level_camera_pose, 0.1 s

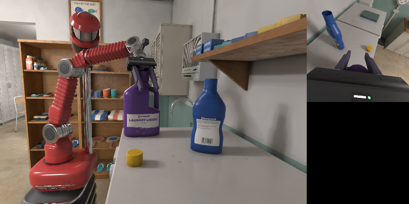R -17 39 673, 28 69 -66, -92 0 -40, 57. Camera 1360, 0 14 99, 100 -3 0
R496510418528569434408500460057

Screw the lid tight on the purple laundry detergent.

R493514416516562423402498479047
